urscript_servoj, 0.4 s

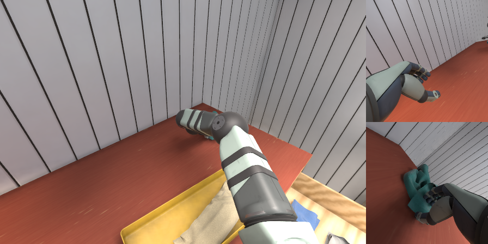R joints 110 39 27 55 67 16 13, 536 -621 870, 4 -35 -94, 7 -93 35, 36, tips 12 15 104, 18 63 106, 3 63 105, -11 64 102. L joints 102 88 87 122 29 -12 -55, 471 224 1003, 14 -63 -76, -89 26 -38, 40, tips 13 -13 104, 18 -66 105, 3 -66 106, -11 -66 102. Torso joints 651. Base. Head -42 34. Camera 119 -59 1403, 61 -56 -56, -67 -74 0
servoj([1.9134, 0.6754, 0.4736, 0.9592, 1.1771, 0.2815, 0.2331]) # right
rq_move(142) # right
set_thumb([0.012, 0.015, 0.104]) # right
set_index([0.018, 0.063, 0.106]) # right
set_middle([0.003, 0.063, 0.105]) # right
set_ring([-0.011, 0.064, 0.102]) # right
servoj([1.7814, 1.5334, 1.5202, 2.1360, 0.5086, -0.2167, -0.9597]) # left
rq_move(127) # left
set_thumb([0.013, -0.013, 0.104]) # left
set_index([0.018, -0.066, 0.105]) # left
set_middle([0.003, -0.066, 0.106]) # left
set_ring([-0.011, -0.066, 0.102]) # left
set_torso([0.651])
set_base([0.000, 0.000, 0.0000])
set_head([-0.7345, 0.5931])

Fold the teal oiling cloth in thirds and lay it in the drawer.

servoj([1.9177, 0.6811, 0.4746, 0.9624, 1.1723, 0.2759, 0.2271]) # right
rq_move(153) # right
set_thumb([0.013, 0.017, 0.105]) # right
set_index([0.018, 0.058, 0.106]) # right
set_middle([0.003, 0.060, 0.105]) # right
set_ring([-0.011, 0.060, 0.102]) # right
servoj([1.7816, 1.5325, 1.5204, 2.1358, 0.5092, -0.2162, -0.9593]) # left
rq_move(128) # left
set_index([0.017, -0.066, 0.105]) # left
set_middle([0.003, -0.066, 0.105]) # left
